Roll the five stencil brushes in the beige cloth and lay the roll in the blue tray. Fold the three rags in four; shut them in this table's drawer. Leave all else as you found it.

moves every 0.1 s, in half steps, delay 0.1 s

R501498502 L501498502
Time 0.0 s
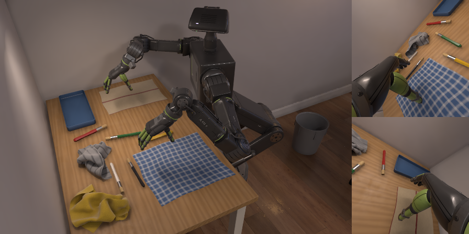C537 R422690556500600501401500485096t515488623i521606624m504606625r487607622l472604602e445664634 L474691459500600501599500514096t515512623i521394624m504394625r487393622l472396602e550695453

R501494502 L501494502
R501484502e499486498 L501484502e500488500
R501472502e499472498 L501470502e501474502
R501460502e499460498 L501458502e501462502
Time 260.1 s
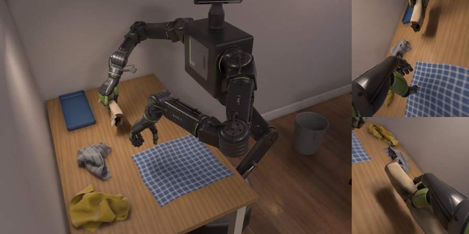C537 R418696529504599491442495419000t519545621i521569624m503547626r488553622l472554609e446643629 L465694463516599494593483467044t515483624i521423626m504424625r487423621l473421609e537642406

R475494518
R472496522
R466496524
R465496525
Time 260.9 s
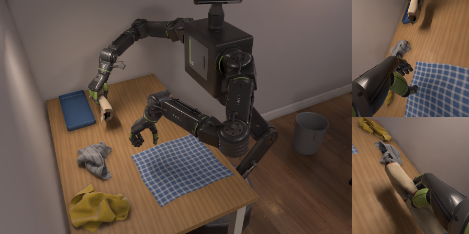C537 R403696539504599490442495419000t519545621i521569624m503547626r488553622l472554609e448640632 L465694463516599494593483467044t515483624i521423626m504424625r487423621l473421609e537642406

R456496530
R456496530
R456496530
R458496529
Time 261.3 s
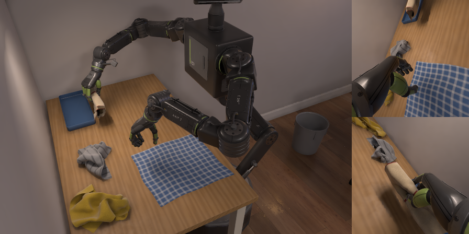C537 R393696545504599490442494419000t519545621i521569624m503547626r488553622l472554609e448640632 L465694463516599494593483467044t515483624i521423626m504424625r487423621l473421609e537642406

R459496527
R461498526
R460498529
R456500530
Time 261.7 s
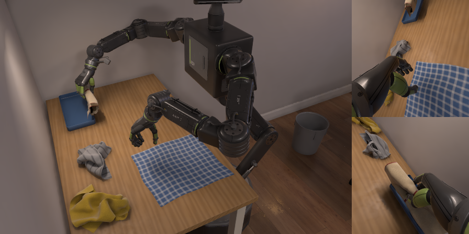C537 R383696552504599490442495419000t519545621i521569624m503547626r488553622l472554609e447641630 L465694463516599494593483467044t515483624i521423626m504424625r487423621l473421609e537642406

R454500531
R456502530e486500482
R458500529
R463500525
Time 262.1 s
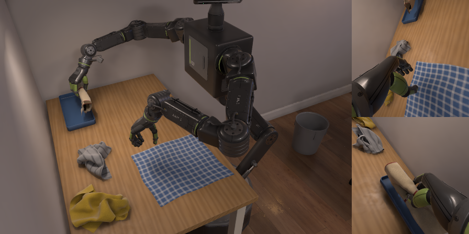C537 R374696558504599490442494419000t519545621i521569624m503547626r488553622l472554609e446641628 L465693463516599494593483467044t515483624i521423626m504424625r487423621l473421609e537642406

R471500520
R480498514
hold
R499496503
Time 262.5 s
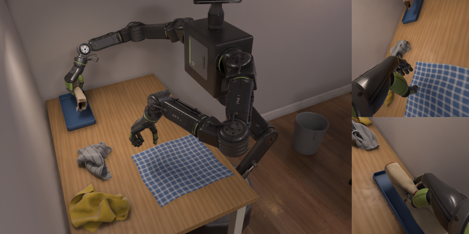C537 R368697562504599490442494419000t519545621i521569624m503547626r488553622l472554609e443642624 L465694463516599494593483467044t515483624i521423626m504424625r487423621l473421609e537642406

hold
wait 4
R503496497
hold
hold
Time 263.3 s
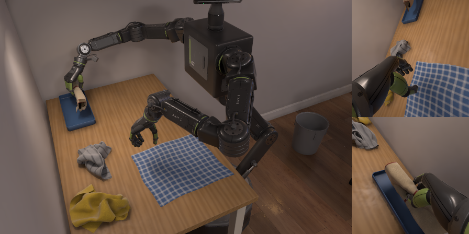C537 R368697562504599490442494419000t519545621i521569624m503547626r488553622l472554609e443642624 L465694463516599494593483467044t515483624i521423626m504424625r487423621l473421609e537642406

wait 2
R503502501502500499500
R503506501
R504508500501500497500
R504508500501500497500
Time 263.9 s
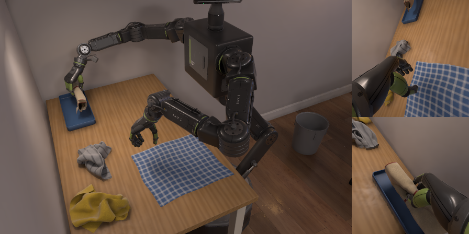C537 R368698562504600491442495419000t519545621i521569624m503547626r488553622l472554609e443643624 L465694463516599494593483467044t515483624i521423626m504424625r487423621l473421609e537642406

R503508501504498499500
R503508501504498499500
R502508499
R504508500501500497500
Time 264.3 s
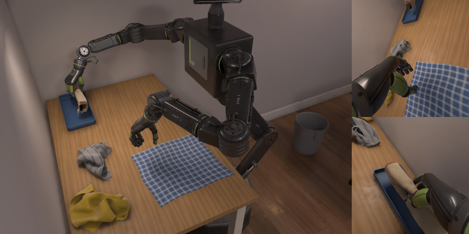C537 R368701562506600493442498418000t519545621i521569624m503547626r488553622l472554609e442643622 L465694463516599494593483467044t515483624i521423626m504424625r487423621l473421609e537642406

R504508500503500497500
R502508499
R502508499502500499500
R502508499504500499500
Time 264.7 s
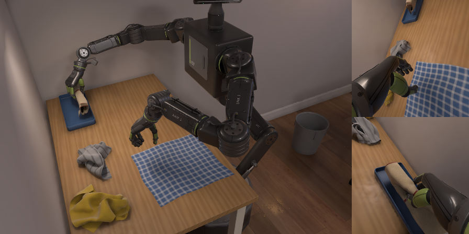C537 R368703562508600495442500418000t519545621i521569624m503547626r488553622l472554609e442644621 L465694463516599494593483467044t515483624i521423626m504424625r487423621l473421609e537642406

R503508501503500497500
R502506499503500497500
R502508499503500497500
R501508497503500497500
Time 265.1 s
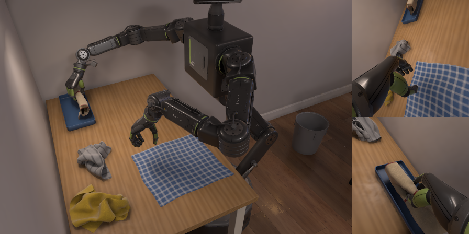C537 R368706563510599497442503418000t519545621i521569624m503547626r488553622l472554609e441645619 L465694463516599494593483467044t515483624i521423626m504424625r487423621l473421609e537642406

R501508497505500496500
R499508498505500496500
R497506497504500494500
R497506497504500494500
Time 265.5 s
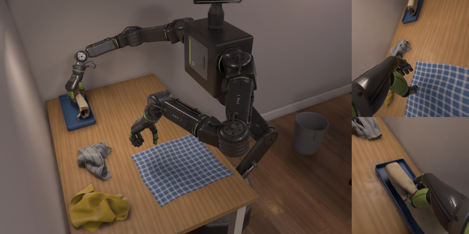C537 R368708562514599500443508418000t519545621i521569624m503547626r488553622l472554609e439646615 L465694463516599494593483467044t515483624i521423626m504424625r487423621l473421609e537642406

R497506497502500495500
R497506497502500495500
R496504495503500497500
R496504495505500496500
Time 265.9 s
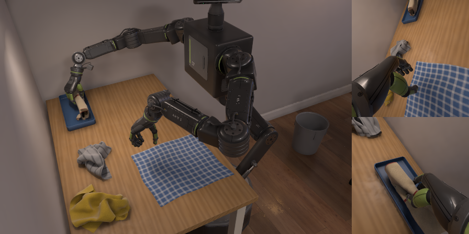C537 R367710562518598502443511419000t519545621i521569624m503547626r488553622l472554609e438646612 L465694463516599494593483467044t515483624i521423626m504424625r487423621l473421609e537642406

R495504498505500496500
R494504496503500497500
R494506496503498497500
R494504496503500497500
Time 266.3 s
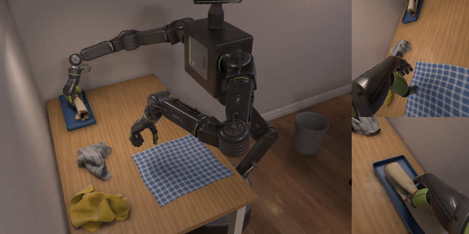C537 R365712561521598505444516419000t519545621i521569624m503547626r488553622l472554609e435647605 L465694463516599494593483467044t515483624i521423626m504424625r487423621l473421609e537642406

R493504494503500497500
R493504494503500497500
R493502494503500497500
R494502496503500497500
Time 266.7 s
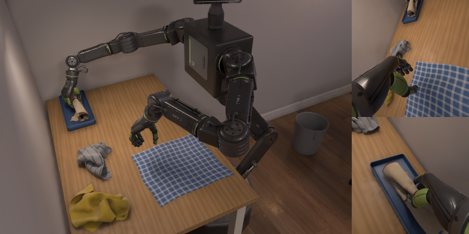C537 R363713560523597506444519419000t519545621i521569624m503547626r488553622l472554609e434647599 L465694463516599494593483467044t515483624i521423626m504424625r487423621l473421609e537642406

R494502496503500497500
R494502496
R499500496501500497500e491488407
R506500498e494488412
